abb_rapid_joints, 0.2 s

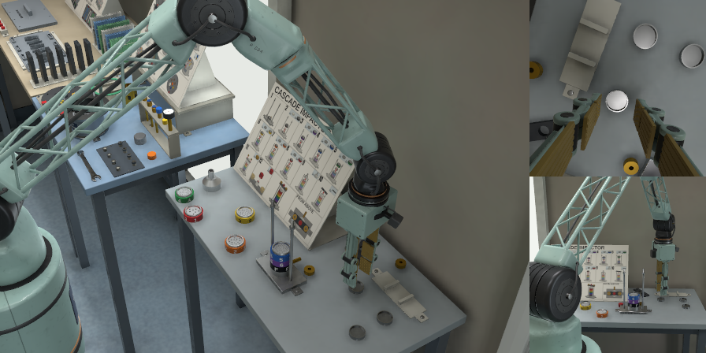R joints 27 46 97 0 37 -132, 757 -369 915, 0 0 -100, -97 -25 0, 50. Torso joints 152. Camera 6 -1200 2047, 40 68 -61, 86 -51 0
MoveAbsJ [26.9,45.7,97.2,-0.1,37.3,-131.7], vmax, fine, tool0;
g_MoveTo 49.9;
Set_torso [151.8];

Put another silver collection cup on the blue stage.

MoveAbsJ [26.9,46.1,97.4,0.0,36.5,-131.7], vmax, fine, tool0;
